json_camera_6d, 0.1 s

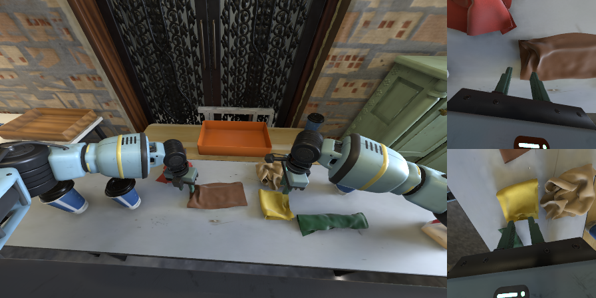R 227 140 551, 0 71 71, 7 -71 71, 28. L -153 162 619, 2 71 70, 98 13 -17, 38. Base. Head 3 45. Camera 630, 0 -71 -71
{"right": {"position": [0.227, 0.140, 0.551], "rotation": [-0.998, -0.046, 0.047, 0.066, -0.706, 0.705], "gripper": 0.028}, "left": {"position": [-0.153, 0.162, 0.619], "rotation": [0.209, -0.691, 0.692, 0.978, 0.130, -0.165], "gripper": 0.038}, "base": [0.000, 0.000, 0.000], "head": [0.054, 0.786]}

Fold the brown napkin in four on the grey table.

{"right": {"position": [0.236, 0.145, 0.543], "rotation": [-0.998, -0.045, 0.048, 0.066, -0.705, 0.706], "gripper": 0.028}, "left": {"position": [-0.149, 0.169, 0.622], "rotation": [0.071, -0.706, 0.705, 0.997, 0.027, -0.074], "gripper": 0.038}, "base": [0.000, 0.000, 0.000], "head": [0.054, 0.786]}
